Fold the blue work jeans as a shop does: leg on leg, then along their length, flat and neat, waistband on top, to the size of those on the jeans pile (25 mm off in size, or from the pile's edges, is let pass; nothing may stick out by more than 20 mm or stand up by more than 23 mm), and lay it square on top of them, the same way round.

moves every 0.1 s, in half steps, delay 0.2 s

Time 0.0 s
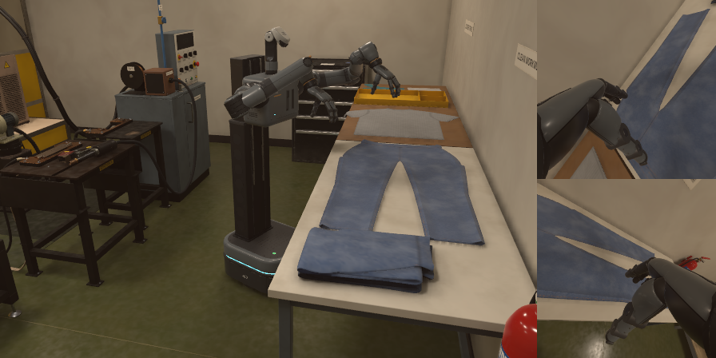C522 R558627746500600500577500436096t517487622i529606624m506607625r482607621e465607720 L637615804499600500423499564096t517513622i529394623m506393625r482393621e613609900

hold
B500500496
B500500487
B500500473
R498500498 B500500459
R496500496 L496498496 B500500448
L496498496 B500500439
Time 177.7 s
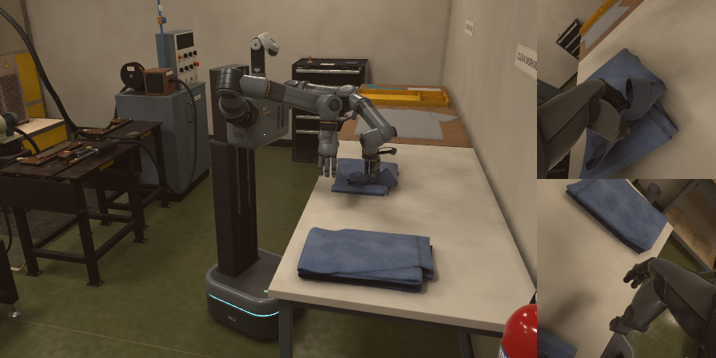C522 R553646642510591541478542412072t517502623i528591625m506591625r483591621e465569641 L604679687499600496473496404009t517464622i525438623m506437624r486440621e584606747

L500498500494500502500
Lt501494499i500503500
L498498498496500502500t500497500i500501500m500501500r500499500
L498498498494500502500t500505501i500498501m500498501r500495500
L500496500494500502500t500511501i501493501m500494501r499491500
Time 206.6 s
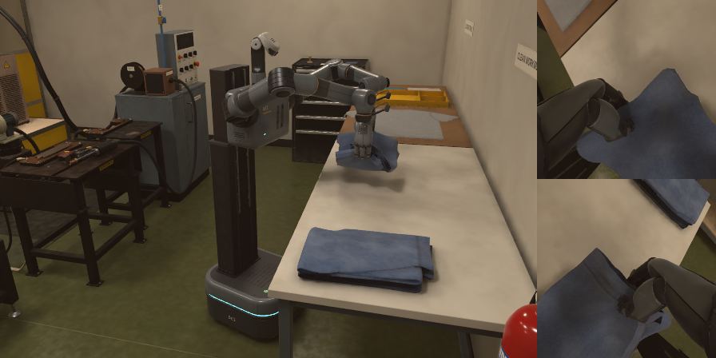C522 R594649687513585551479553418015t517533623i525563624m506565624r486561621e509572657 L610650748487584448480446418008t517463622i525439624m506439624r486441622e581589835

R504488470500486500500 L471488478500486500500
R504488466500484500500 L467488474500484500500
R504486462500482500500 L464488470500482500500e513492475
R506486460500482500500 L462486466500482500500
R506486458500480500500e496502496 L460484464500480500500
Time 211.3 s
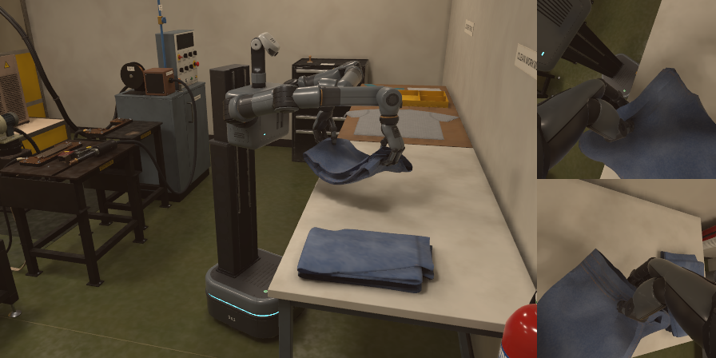C522 R598639638466585541553553434014t518533623i525563624m506565624r486561622e511586653 L559639687534585459553447434007t516463622i525439624m506439624r486441622e590582763

R496496498 B500500454
L496496500 B500500448
R498496500 B500500442
B500500437
L496498502 B500500431
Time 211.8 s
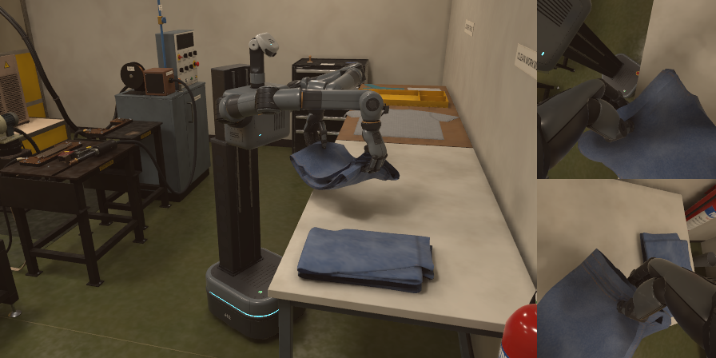C522 R576639619474585546541553426014t518533623i525563624m506565624r486561622e490586649 L545639674526585454541447426007t516463622i525439624m506439624r486441622e588582743

R496498500 B500500426
Rt501513496 B500500422
B500500419
B500500417
B500500417
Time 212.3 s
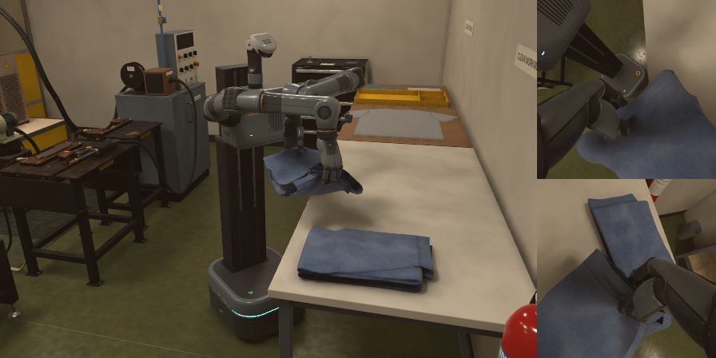C522 R534639598487585552520553418014t517533623i525563624m506565624r486561622e459586649 L520639659513585448520447418007t517463622i525439624m506439624r486441622e579583712

B500500417
R500494502 B500500417
B500500420
B500500422
B500500426
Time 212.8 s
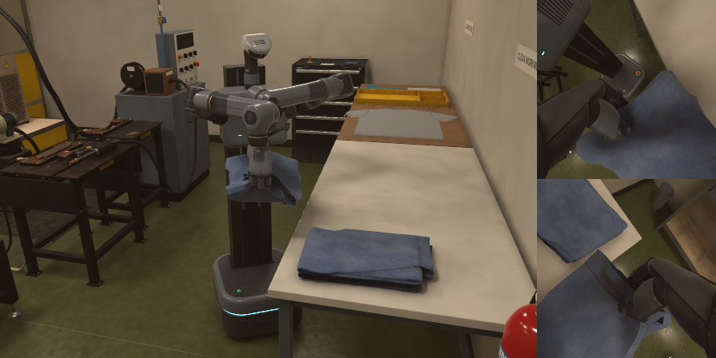C522 R481639588504585553493553416014t516533623i525563624m506565624r486561622e426586660 L486639651496585447493447416007t517463622i525439624m506439624r486441622e560583683

B500500430
B500500435
B500500441
R502496500 B500500448
R504496500 B500500455
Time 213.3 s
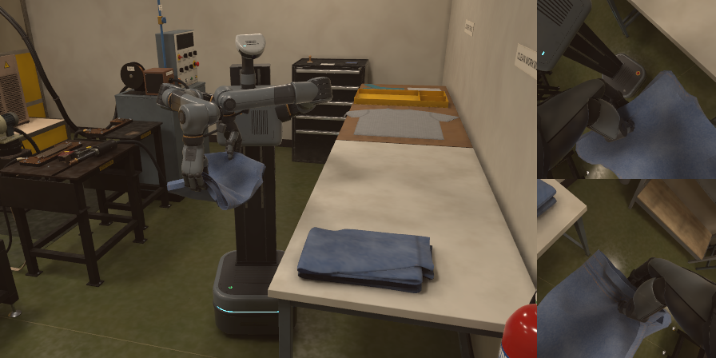C522 R435639593518585550471553420014t516533623i525563624m506565624r486561622e402586676 L457639652483585450471447420007t517463622i525439624m506439624r486441622e537582665

L504496502500500502500 B500500462
B500500470
R502496500 L504498502 B500500478
B500500487
R504498500
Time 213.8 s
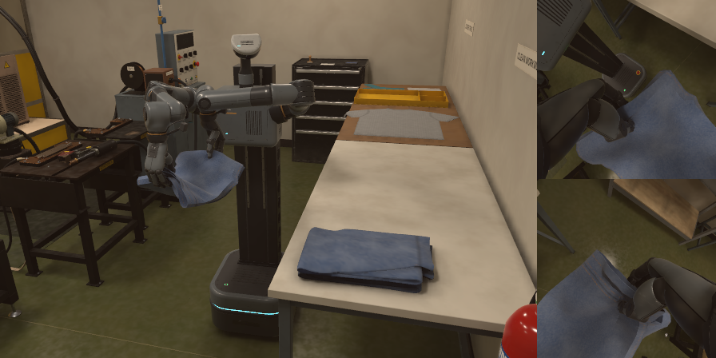C522 R411639601525585547460553425014t516533623i525563624m506565624r486561622e392586687 L441639656475585453460447425007t517463622i525439624m506439624r486441622e525583657

B503500499
R504496500 B507500501
L502498500 B512500500
B518500500
B523500500
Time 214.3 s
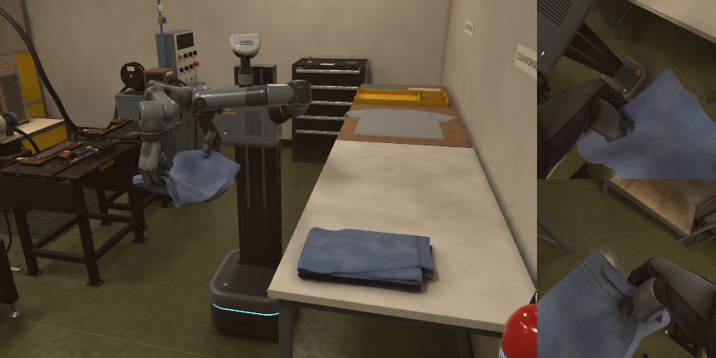C522 R409638600525585546458553426014t516533623i525563624m506565624r486561622e390586685 L440639655474584453459446426007t517463622i525439624m506439624r486441622e523583654

B528500500
B533500500
B537500500
B541500500
B546500500
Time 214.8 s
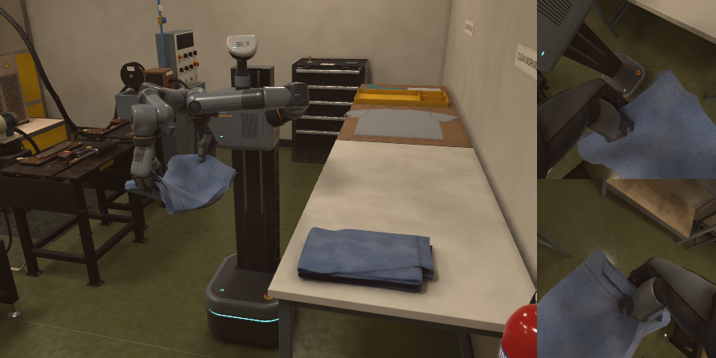C522 R405638586526585546458553426014t516533623i525563624m506565624r486561622e387586669 L436639641474584453459446426007t517463622i525439624m506439624r486441622e519583638

B550500500
B553500500
B556500500
B559500500
B561500500
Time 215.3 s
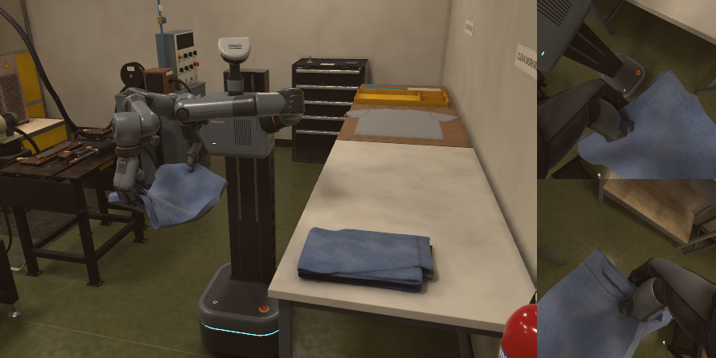C522 R399638560526585546458553426014t516533623i525563624m506565624r486561622e380586642 L429639615474584453459446426007t517463622i525439624m506439624r486441622e512583612

B564500500
B565500500
B568500500
B568500500
B569500500
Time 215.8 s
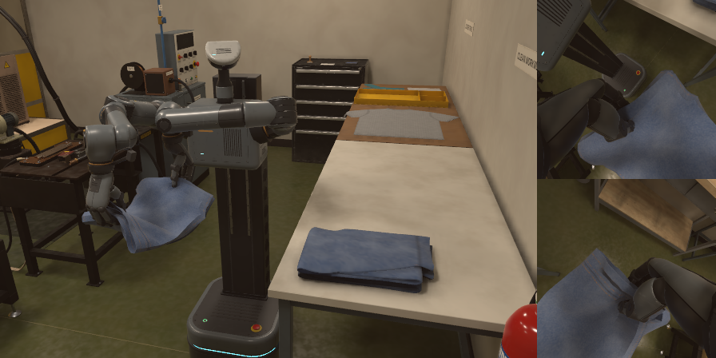C522 R390639526526585547458553426014t516533623i525563624m506565624r486561622e371586608 L421639581474585453459447426007t517463622i525439624m506439624r486441622e504583578

B568500500
B569500500
B568500500
B567500500
B566500500
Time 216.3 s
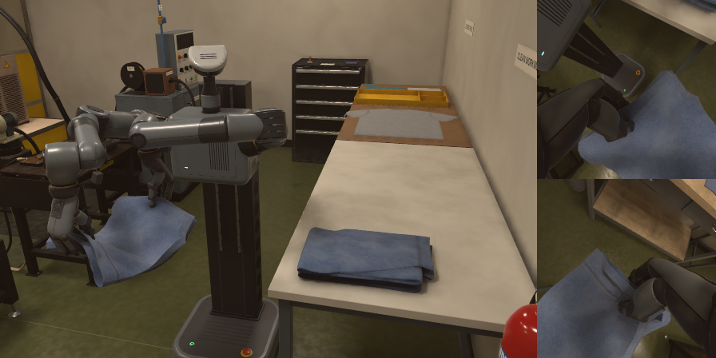C522 R381638490526585547458553426014t516533623i525563624m506565624r486561622e362586572 L412639545474585453459447426007t517463622i525439624m506439624r486441622e495583541

B564500500
B561500500
B559500500
B557500500
B553500500
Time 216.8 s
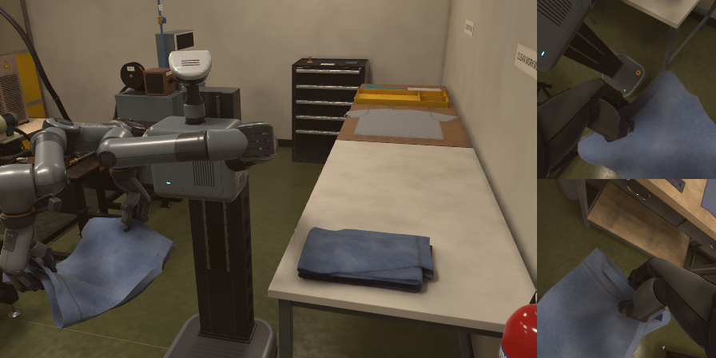C522 R373639455526585547458553426014t516533623i525563624m506565624r486561622e354586538 L403639510474585453459447426007t517463622i525439624m506439624r486441622e487583508

B550500500
B546500500
B542500500
B537500500
B533500500
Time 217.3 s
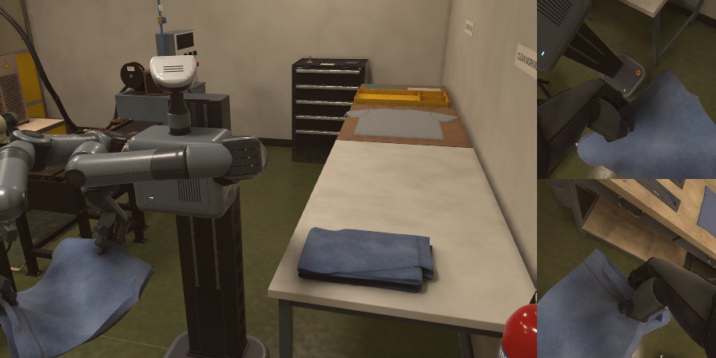C522 R366639429526585547458553426014t516533623i525563624m506565624r486561622e348586513 L397639484474585453459447426007t517463622i525439624m506439624r486441622e480583482

B528500500
B523500500
B518500500
B513500500
B508500500
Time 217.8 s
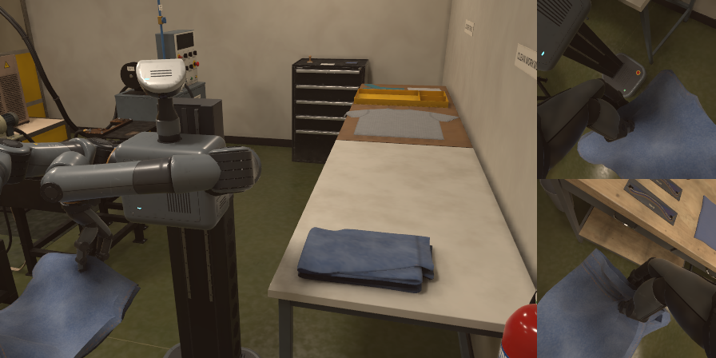C522 R362639413526585547458553426014t516533623i525563624m506565624r486561622e344586499 L393639468474585454459447426007t517463622i525439624m506439624r486441622e477583468

hold
hold
R502496504 L502498504
hold
hold
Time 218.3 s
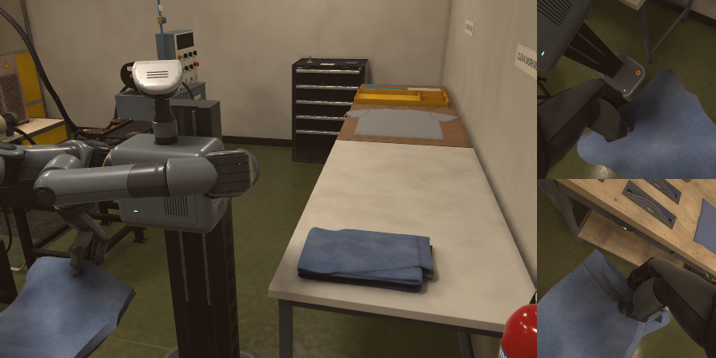C522 R362639411526585547458553426014t516533623i525563624m506565624r486561622e343586497 L392639466474585453459447426007t517463622i525439624m506439624r486441622e476583466

hold
hold
hold
hold
hold
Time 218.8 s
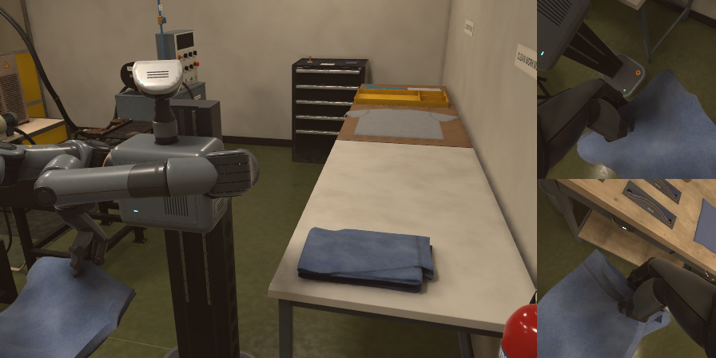C522 R362639411526585547458553426014t516533623i525563624m506565624r486561622e343586497 L392640466474585453459447426007t517463622i525439624m506439624r486441622e476583466

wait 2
B501500502
B501500506
B500500512
B500500519
B500500525
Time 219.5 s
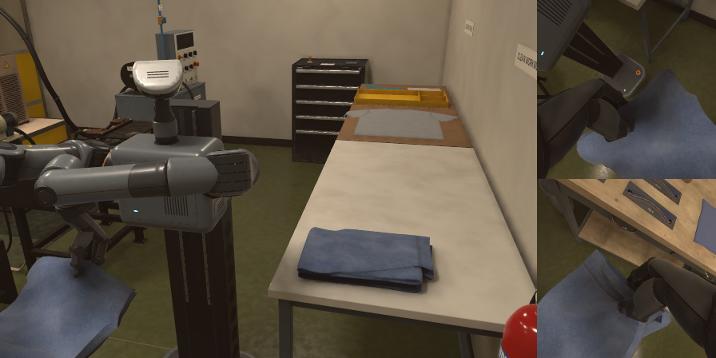C522 R363639410525585547459553426014t516533623i525563624m506565624r486561622e344586495 L393640465474585453460447426007t517463622i525439624m506439624r486441622e478583467

R504496500 B500500530
B500500535
B500500540
B500500545
L504496502 B500500550
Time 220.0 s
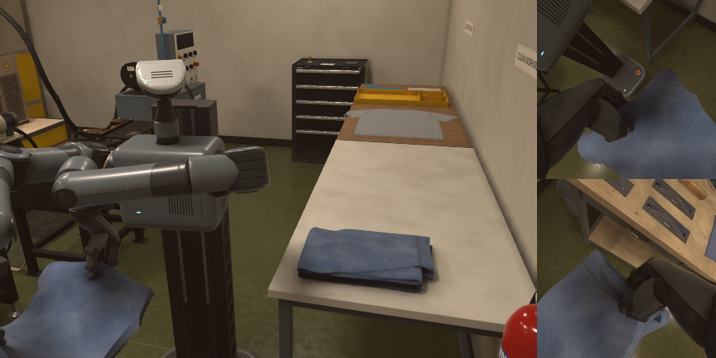C522 R381639404520585549468553422014t516533623i525563624m506565624r486561622e354586486 L405640462480585451468447422007t517463622i525439624m506439624r486441622e490583473

R502496500 B500500555
B500500560
B500500564
R502496502 B500500568
B500500571
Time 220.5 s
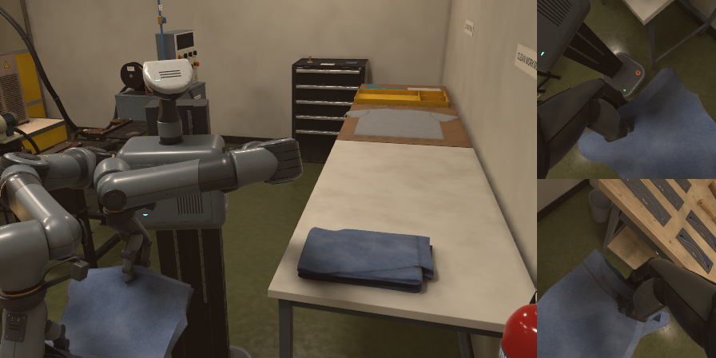C522 R416639397510585552484553417014t517534623i525563624m506565624r486561622e374586472 L427639459490585448485447417007t517463622i525439624m506439624r486441622e509583488

B500500574
B500500578
R502496502i499491497 B500500580
R502496502500498500500 B500500583
B500500584
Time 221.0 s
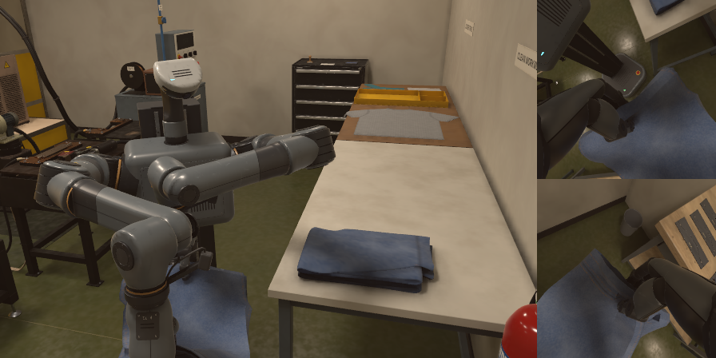C522 R463639400495585553507553416014t517534623i525563624m506565624r486561622e403586460 L457639463505585447508447416007t517463622i525439624m506439624r486441622e528583514

B500500585
L500498504 B500500586
B500500586
B500500587
L498496504 B500500587
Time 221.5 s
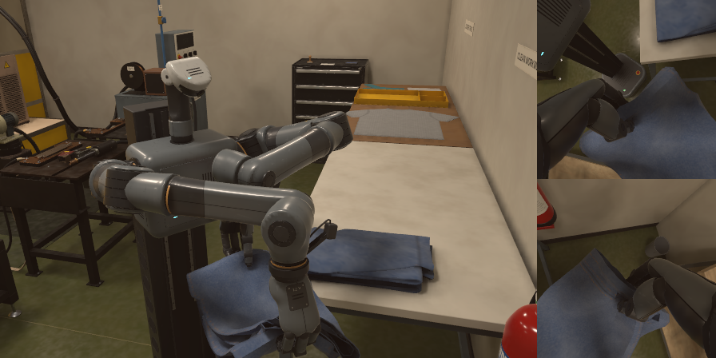C522 R515639420478585549534553423014t518534623i525563624m506565624r486561622e439587458 L489640477521585451534447423007t517463622i525439624m506439624r486441622e541583548

B500500586
B500500585
B500500583
B500500580
B500500578
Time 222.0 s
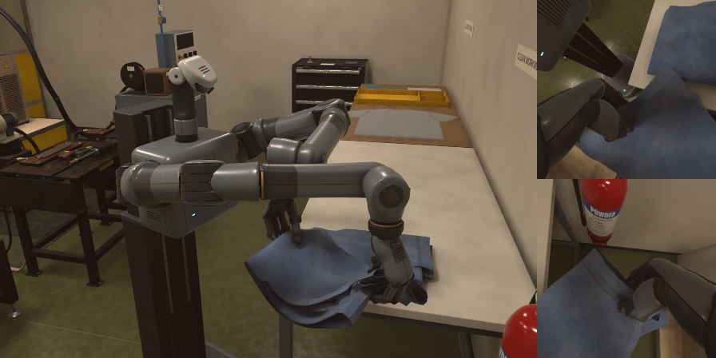C522 R558639455463585539557553437014t518534623i525563624m506565624r486561622e474587467 L516640501536585460557447437007t517463622i525439624m506439624r486441622e542583584

B500500576
R498496500 B500500572
B500500569
B500500565
B500500560
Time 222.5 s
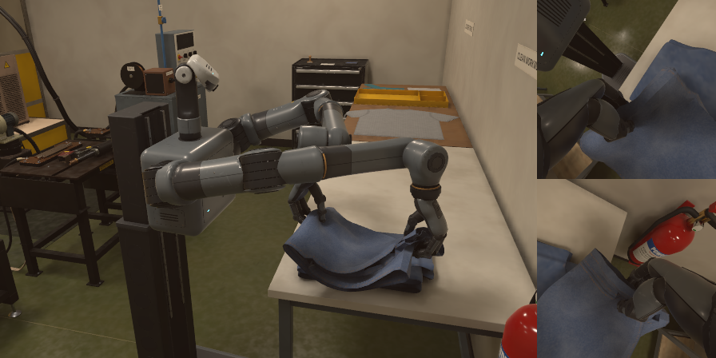C522 R585639496454585527572553456014t518534623i525563624m506565624r486561622e501587483 L531640529545585472572447456007t517463622i525439624m506439624r486441622e533583615

R498496498 B500500556
B500500551
L496498498 B500500547
B500500541
R498496498 B500500537
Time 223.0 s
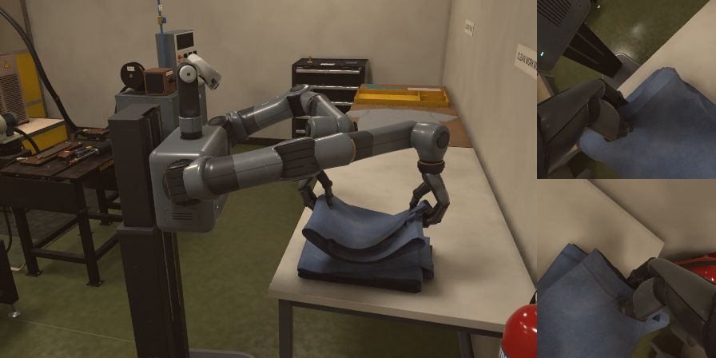C522 R597639531449585516580553473014t518534623i525563624m506565624r486561622e517587500 L537639552550585482580447473007t517463622i525439624m506439624r486441622e521583635

B500500530
R498496498 B500500525
L496496498 B500500519
R498496496 B500500513
R498496496500502500500 B500500507
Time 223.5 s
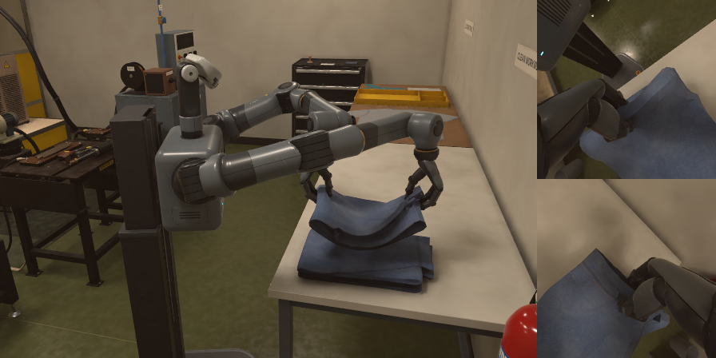C522 R600639552448585510583553482013t518534623i525563624m506565624r486561622e524586510 L539640565552585489583447483007t517463622i525439624m506439624r486441622e513583645

hold
hold
hold
hold
R498498500 L498498500
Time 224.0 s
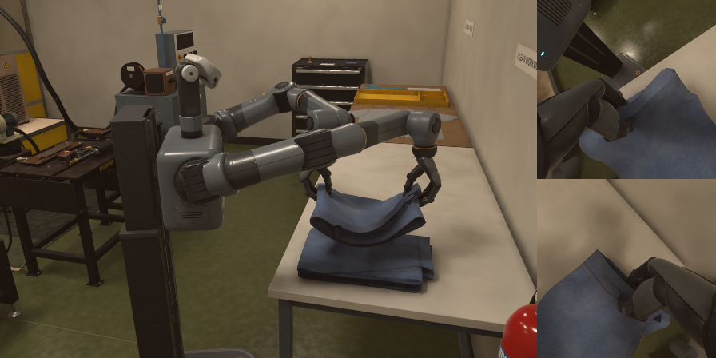C522 R600639554447584510583553483013t518534623i525563624m506565624r486561622e525586511 L539639566552585490583447484007t517463622i525439624m506439624r486441622e512583646

hold
hold
hold
hold
hold
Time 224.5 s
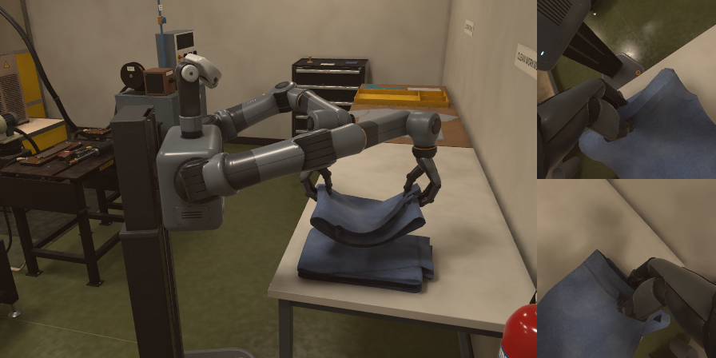C522 R600639554447584510583553483013t518534623i525563624m506565624r486561622e525586510 L539640566552585490583447484007t517463622i525439624m506439624r486441622e512583646

hold
hold
hold
R500496502 L498498502
hold
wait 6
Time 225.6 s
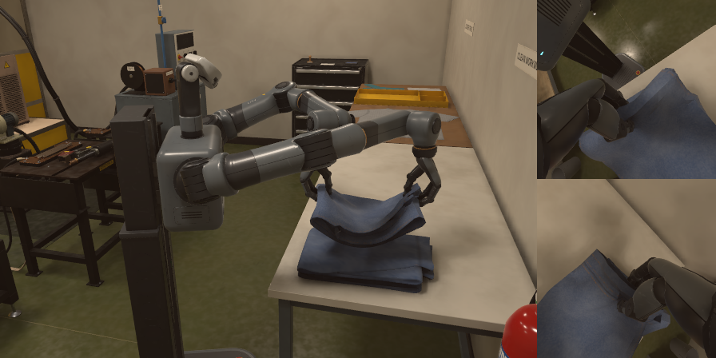C522 R600639555447584510583553483013t518534623i525563624m506565624r486561622e525586511 L539640566552585490583447484007t516463622i525439624m506439624r486441622e512583646

hold
hold
hold
hold
R498496498
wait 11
R500498502
hold
hold
hold
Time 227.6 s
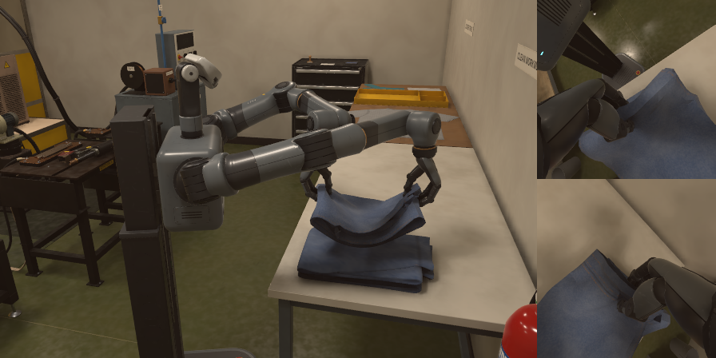C522 R600639555447584510583553483013t518534623i525563624m506565624r486561622e525587511 L539640566552585490583447484007t516463622i525439624m506439624r486441622e512583646

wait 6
R498498496 L496500498
R496502492500502500500 L496504496500502500500
R497506486 L496506492
R497508484500502500500 L497508490500502500500
R497510484 L497508490500502500500
R497510484502502498500 L497508490500502500500
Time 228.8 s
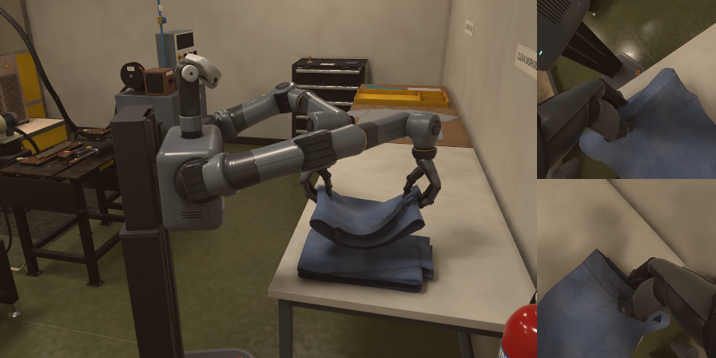C522 R600640552447584510583554482013t518534623i525563624m506565624r486561622e524587508 L539641565552585489583447483007t516463622i525439624m506439624r486441622e513584645

R497510484 L497510490500502500500
R497510482500502500500 L495510490500502500500
R497510484500502500500 L495510490500502500500
R497510484500502500500 L497510490500502500500
R497510484500502500500 L497510490500504500500
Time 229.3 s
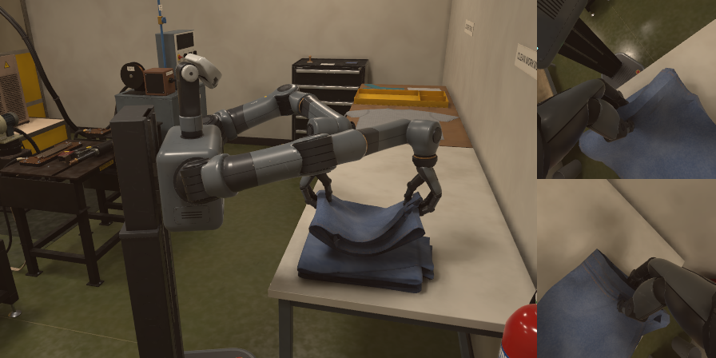C522 R599644548448585512582553481013t518534623i525563624m506565624r486561622e524587503 L538644562552585488583447481007t516463622i525439624m506439624r486441622e514585642

R497510484 L495510490
R497508486500502498500 L496508492
R499506488 L496508492500502500500
R499506490500502500500 L496506494
R498504492 L496504496500502500500
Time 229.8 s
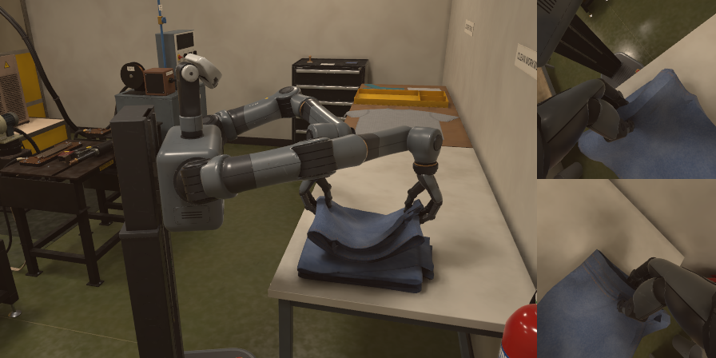C522 R599647544449585513582553479013t518534623i525563624m506565624r486561622e523588499 L538648559552585487582447480007t517463622i525439624m506439624r486441622e515586639

R498500494
hold
hold
hold
hold
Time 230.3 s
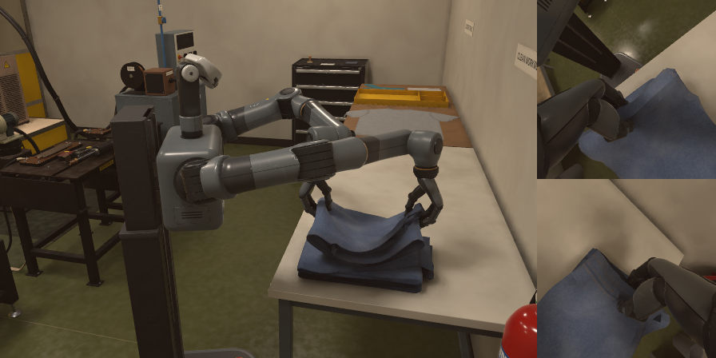C522 R598649542448585513582553479013t518534623i525563624m506565624r486561622e523589498 L538649558551585487582447478007t517463622i525439624m506439624r486441622e516587639

L498498500
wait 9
R500500502 L498500502
R500504502 L498506504
R502510504 L498510506
R502512506 L498512506
R502514504 L498512506
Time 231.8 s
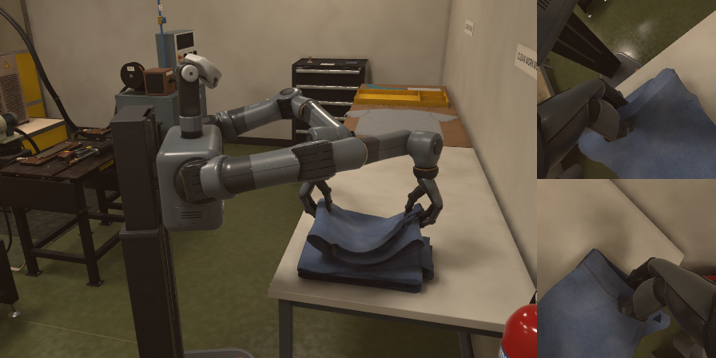C522 R599650543448585513582553479013t518534623i525563624m506565624r486561622e523589498 L538650559551585487582447478007t517463622i525439624m506439624r486441622e516587639

R502514502 L496512504
R502514502 L496514502
R502514500e502502504 L494516502
R504516498502502500500e502500506 L494516502
R504516498e502506504 L492518502498500498500
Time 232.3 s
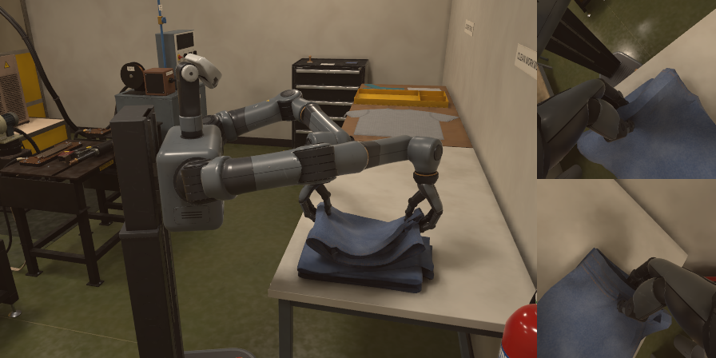C522 R599654543448585513582553479013t518534623i525563624m506565624r486560622e524591499 L537654560551585487582447478007t517463622i525439624m506439624r486441622e516589640

R504516498 L492520502
R504518498 L492518502
R504518498500498502500 L492518500
R504520496 L494518500500500498500
R504520498 L494518500
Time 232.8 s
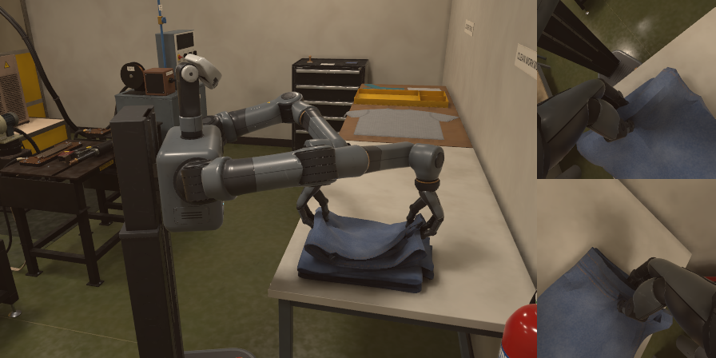C522 R601659543448584514582554478013t518534623i525563624m506565624r486560622e525594501 L536660560552584486581446479007t517463622i525439624m506439624r486441622e517591640

R504518498 L494518500
R502520496 L494520500m500503499
R502520496502500502500 L494520498498500498500
R502520494 L494520498
R500518496 L494518498
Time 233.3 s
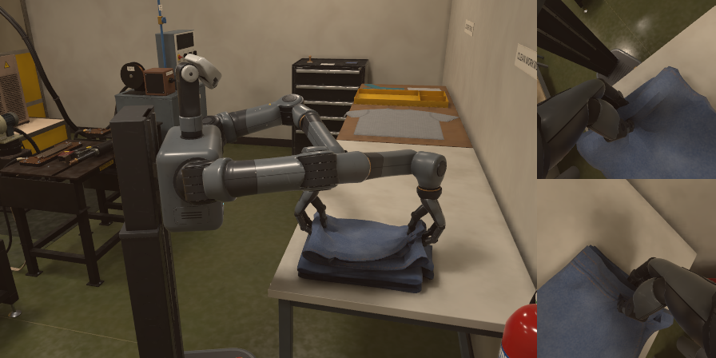C522 R602665542447584514581555479013t518534623i525563624m506565624r486560622e526598502 L534665560553584486581445479007t516463622i525439624m506439624r486441622e517594640

R500518496i499491498 L496516498
R500516496 L496516498
R500514498 L496514500
R502514498500500502500m500496499r500498499 L498512500
R500514498 L498512500
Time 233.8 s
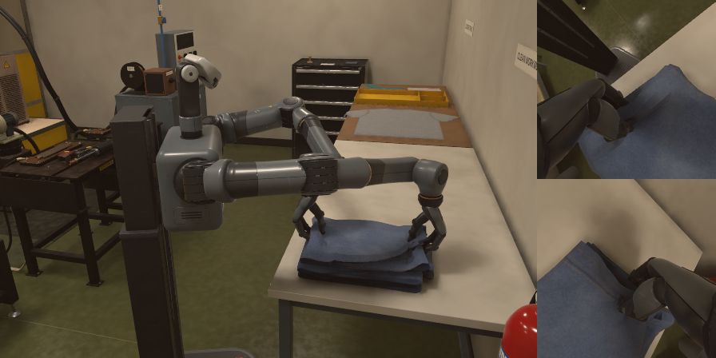C522 R603670541447583514581555479013t518534623i525563625m506565624r486560621e526600502 L533670559554583486580444479007t517463622i525439624m506439624r486442622e518596639

R500514500500500500500t500513496 L498512500
R500512500r500499500 L500512500
R500512498i499491497 L500510500
hold
R500510502 L502506502
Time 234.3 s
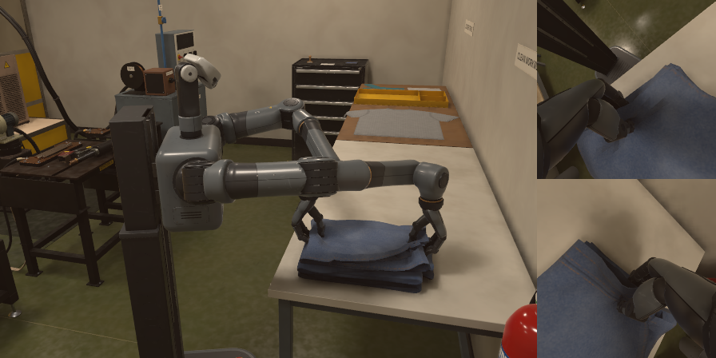C522 R603671541446583515580556479013t518533623i525562625m506564624r486559621e527602503 L532672559554583486580444479008t517464622i525439624m506440624r487443621e518596639

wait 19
R500510500
hold
hold
hold
R498502500 L498500502
R498498500 L496494502t502489497
R498498500 Lt501490498i500505499m500502500
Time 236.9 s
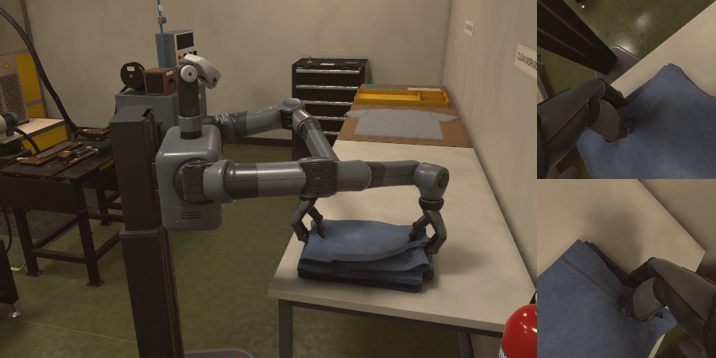C522 R603671541446583514580556479014t518533623i525562625m506564624r486559621e527602503 L532672559554583486580444479008t517465622i525439624m506440624r487443621e518596639

Lt501491498
R500500500t500510497i500494498m500498500r500501500 L494498502t501494499i500502500m500501500r500499500
R504500498t500501499i500500499m500501500r500505500 L492496502t500501500i500499500m500498500r500496500
R506498498498500498500t499495501i500504500m500503501r499507500 L492496502t500507500i501494500m500494500r499492500
R506496498t499495500 L492496502t500503500i500498500m500497500r500495500
